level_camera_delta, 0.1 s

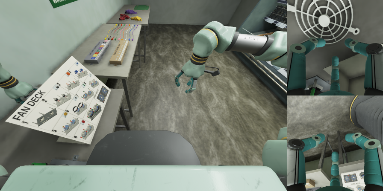R 225 375 360, 0 100 0, -81 0 -59, 50, tips 0 -33 147, 29 17 147, -29 16 147. L -621 472 319, 1 100 0, 12 0 99, 48, tips 0 32 146, 28 -16 146, -28 -16 146. Base. Head 0 52. Camera 583, 0 79 62, 100 0 0

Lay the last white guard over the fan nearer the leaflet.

R500500501500500500499t500500500i500500500m500500500 L452535505500533501499t500500500i500500500m500500500 B500500500
